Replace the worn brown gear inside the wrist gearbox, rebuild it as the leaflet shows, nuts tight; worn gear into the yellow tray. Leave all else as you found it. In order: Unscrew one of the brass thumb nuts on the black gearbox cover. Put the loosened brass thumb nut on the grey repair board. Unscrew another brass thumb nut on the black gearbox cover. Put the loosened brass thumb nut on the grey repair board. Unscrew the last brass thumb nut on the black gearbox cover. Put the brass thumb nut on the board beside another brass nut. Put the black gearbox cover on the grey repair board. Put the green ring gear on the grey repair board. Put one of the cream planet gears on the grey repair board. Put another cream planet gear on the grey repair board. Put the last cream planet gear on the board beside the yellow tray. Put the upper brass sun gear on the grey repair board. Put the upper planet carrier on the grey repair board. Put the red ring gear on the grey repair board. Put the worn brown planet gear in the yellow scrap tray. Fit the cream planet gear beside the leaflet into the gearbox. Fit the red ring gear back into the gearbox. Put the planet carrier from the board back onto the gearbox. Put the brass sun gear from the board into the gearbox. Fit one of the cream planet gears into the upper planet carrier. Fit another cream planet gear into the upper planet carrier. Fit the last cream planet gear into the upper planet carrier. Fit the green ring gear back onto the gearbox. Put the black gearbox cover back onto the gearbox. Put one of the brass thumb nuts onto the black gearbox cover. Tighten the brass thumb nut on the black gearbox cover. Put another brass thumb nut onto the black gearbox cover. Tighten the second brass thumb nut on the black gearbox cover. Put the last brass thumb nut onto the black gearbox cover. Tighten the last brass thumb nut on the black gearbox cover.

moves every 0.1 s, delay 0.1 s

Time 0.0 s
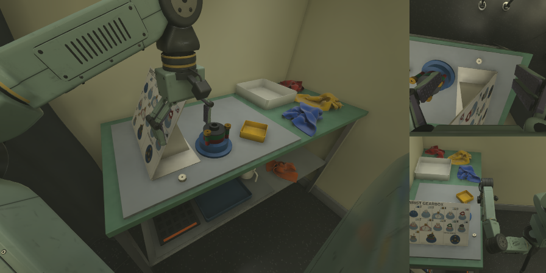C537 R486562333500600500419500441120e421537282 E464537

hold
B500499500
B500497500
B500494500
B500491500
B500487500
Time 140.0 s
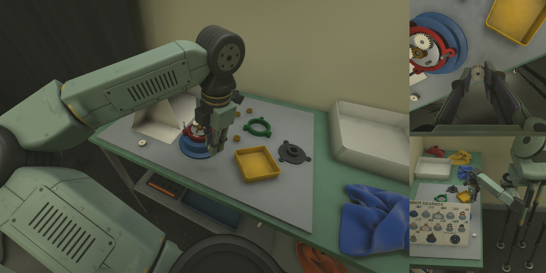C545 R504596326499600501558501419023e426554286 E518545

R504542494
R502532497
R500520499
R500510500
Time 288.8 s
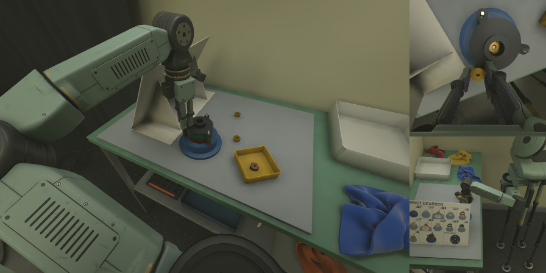C545 R480588354500600500562500422025e428549284 E518545

hold
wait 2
R500500500500525500500
R501500500500549500500
R501500500500558500500e498509504
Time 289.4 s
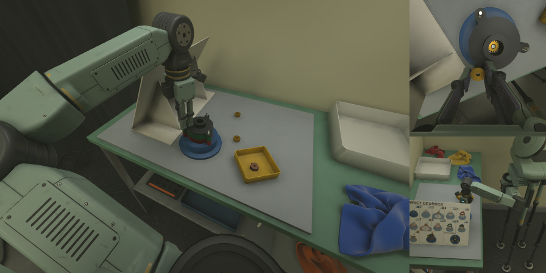C545 R480588354500600500541500409025e427553286 E518545

R501500500500559500500e499505502
R500500500500558500500e500501500
R500500500500560500500e500500499
R500500500500559500500e500499499
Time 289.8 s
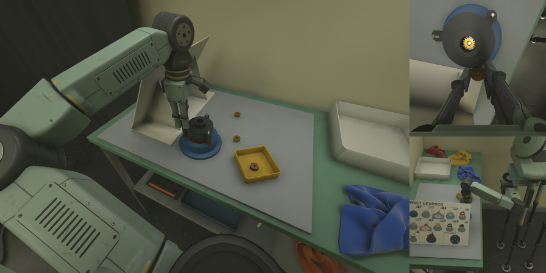C545 R480588354500600500457500410025e427553286 E518545

R500500500500560500500e500498499
R500500500500560500500e500500500
R500500500500559500500e500500500
R500500500500559500500e500503502
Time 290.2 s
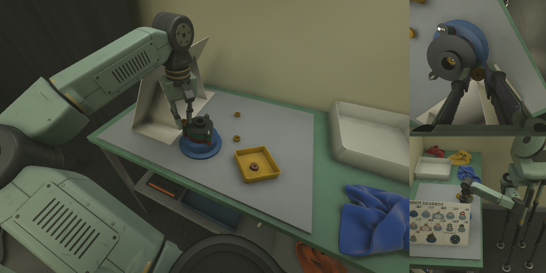C545 R480588354500600500406500467025e427553286 E518545

R500500500500556500510
R500500500500537500506
R500500500500514500500
R500500500500481500500e501490495
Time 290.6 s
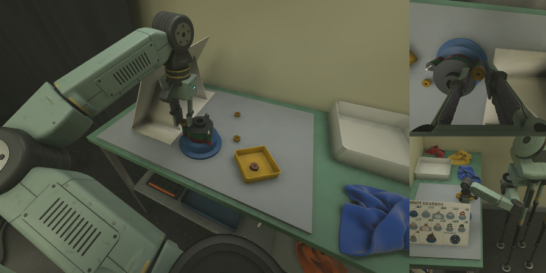C545 R480588354500600500409500542031e426557288 E518545

R500500500500455500500
R500500500500443500500
R500500500500441500500
R500500500500441500500e502490495
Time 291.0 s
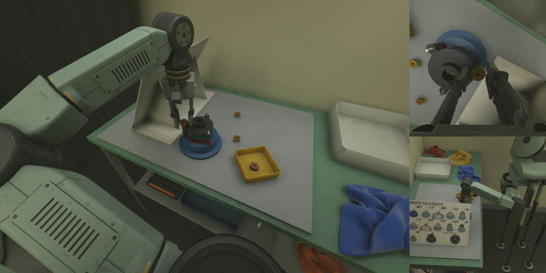C545 R480588354500600500401500488031e427551285 E518545

R500499500500442500500e500500500
R500500500500442499500e500500499
R500500500500441499500e499502500
R500500500500440500500e500500500
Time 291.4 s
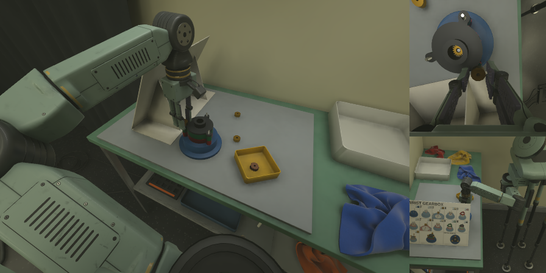C545 R480588354500600500455500411031e428548284 E518545

R500500500500441500500e500501501
R500500500500441500500e500501500
R500500500500444500490e500501501
R500500500500462500500
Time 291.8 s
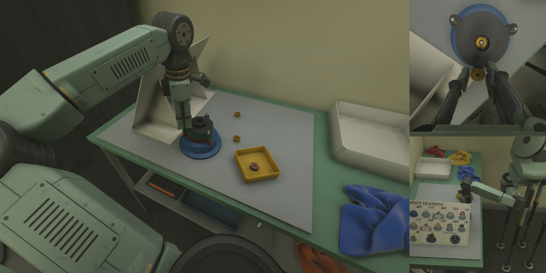C545 R480588354500600500540500408031e428548284 E518545

R500500500500486500500
R500500500500519500500
R500500500500545500500
R500500500500557500500e497516508
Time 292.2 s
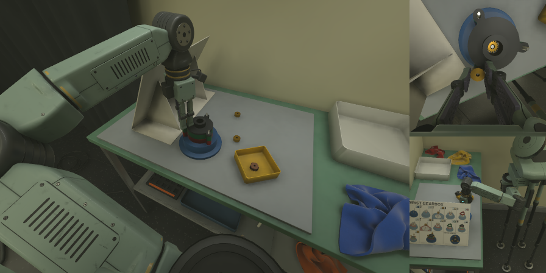C545 R480588354500600500541500409025e427551285 E518545

R500500500500559500500e499507504
R500500500500559500500e500499499
R500500500500559500500e500501501
R500500500500560500500e500500500
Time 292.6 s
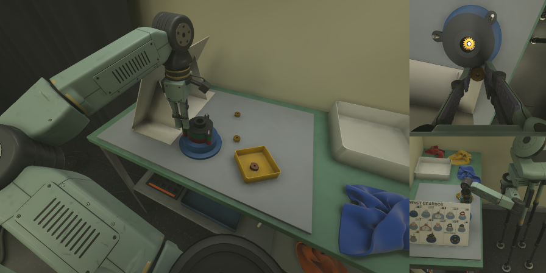C545 R480588354500600500456500410025e427553286 E518545

R500500501500560500500e500502501
R500500501500560500500e500498499
R500500501500559500500e499502501
R500500501501560500500e500500500
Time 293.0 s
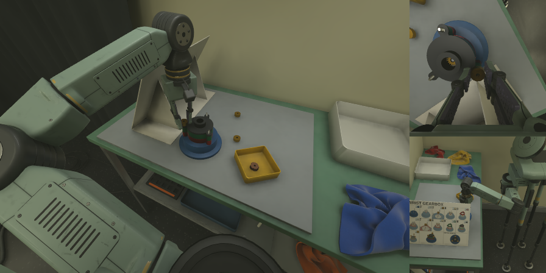C545 R480588354500600499406500466025e427553286 E518545

R500500501501556500510e500504502
R501500501500537500506
R501501501500517500500
hold
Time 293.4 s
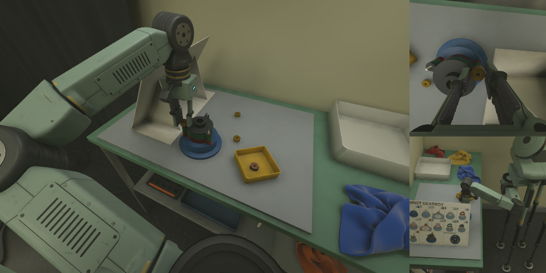C545 R480588354500600500409500542031e427555288 E518545

R499500499500501500500
hold
R500500500
hold
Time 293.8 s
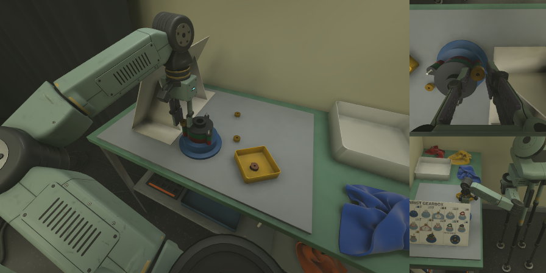C545 R480588354500600500411500545031e426556288 E518545

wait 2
R500500500500476500500
R500500500500451500500e503480490
R500499500500442500500
R500499500500440500500e503485492
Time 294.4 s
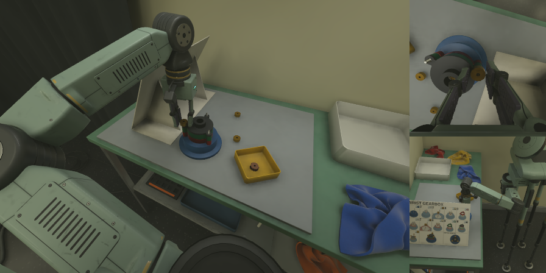C545 R480589354500600500400500499031e428549285 E518545

R500500500500442500500e501493495
R500500500500441500500e499500499
R500500500500440500500e498504501
R500500500500441500500e499502500
